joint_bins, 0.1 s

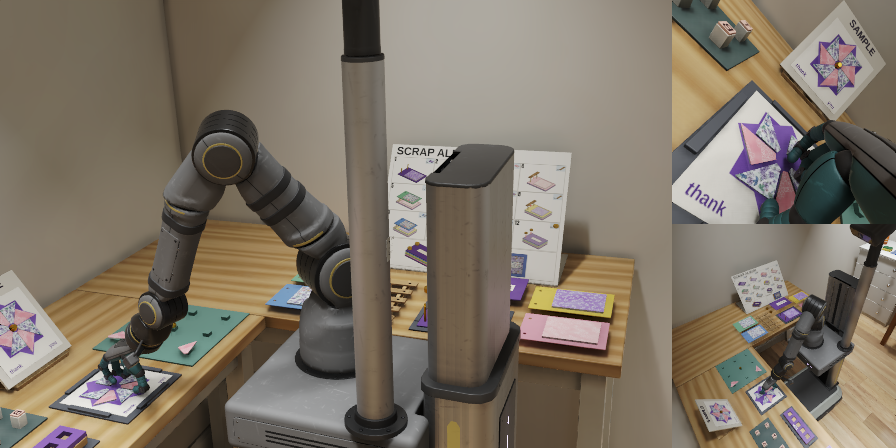R joints -46 29 -26 134 39 -16 -7, 441 86 5, 4 -5 -100, 99 -14 4, 28, tips 13 11 91, 13 67 92, 5 37 62. Torso joints 533. Base. Camera -411 1058 734, 38 -86 -34, -92 -39 -5

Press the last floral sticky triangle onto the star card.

131 130 131 125 126 127 131 88 128 128 128 128 128 128 128 128 128 128 128 128 128
